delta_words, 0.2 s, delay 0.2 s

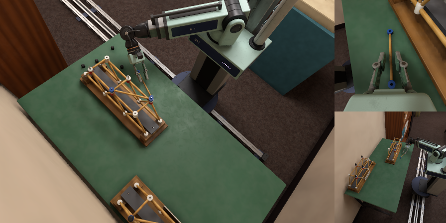R -4 976 584, 36 63 -69, -89 0 -46, 24. Base. Camera 1012, 12 92 38, 99 -12 0

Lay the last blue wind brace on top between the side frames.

R down 15 tipaway 0 B500500500
